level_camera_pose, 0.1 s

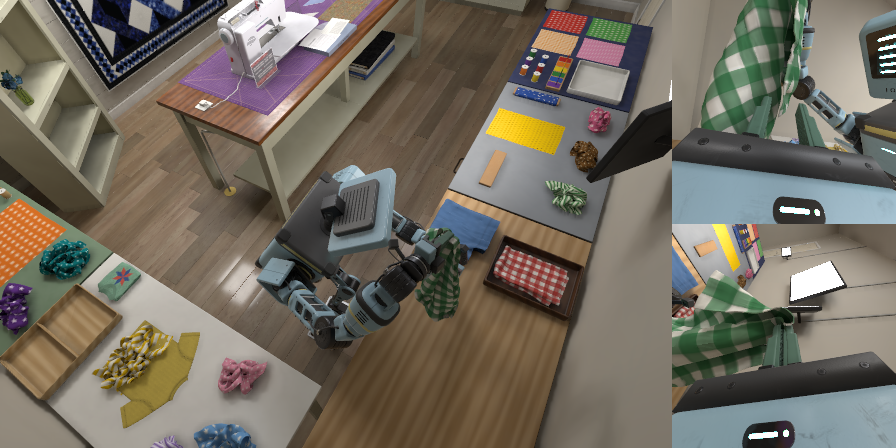R 236 884 547, 72 11 69, 1 -99 14, 2. L 256 1221 594, -58 -47 -67, -75 0 66, 35. Base. Camera 1576, -6 82 56, 100 8 0
R559721387572511569501401514002 L564805399442453433425500566035 B500500500

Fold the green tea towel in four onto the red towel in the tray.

R559721387572510569501401514001 L563805398442453433424500566035
